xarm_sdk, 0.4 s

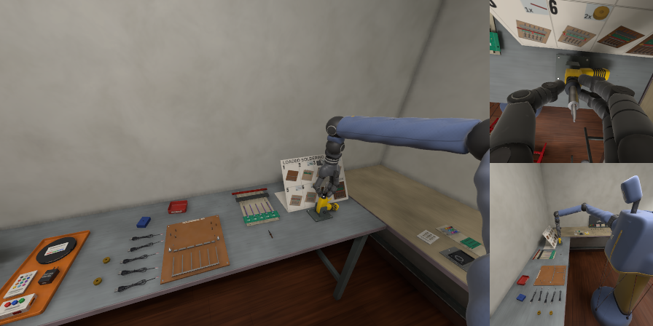R 769 -640 953, 0 0 -100, 4 -100 0, 22, tips 0 -23 177, 15 21 178, -15 22 179. Base. Head -16 27. Camera 144 -34 1523, 86 -24 -46, -27 -96 0
arm.set_servo_cartesian([768.8, -640.5, 952.8, 179.8, 0.3, 2.1])
arm.set_gripper_position(122)
arm.move_thumb(0.0, -22.6, 177.1)
arm.move_index(15.2, 21.4, 178.3)
arm.move_middle(-15.2, 21.9, 178.6)
base.move(0.0, 0.0, 0.0)
head.move(-15.8, 26.9)

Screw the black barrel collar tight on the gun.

arm.set_servo_cartesian([769.2, -640.4, 952.3, 179.9, 0.3, -5.0])
arm.set_gripper_position(22)
arm.move_thumb(0.0, -13.8, 173.6)
arm.move_index(15.2, 14.9, 176.0)
arm.move_middle(-15.2, 14.3, 176.2)
base.move(-0.1, 0.0, 0.0)
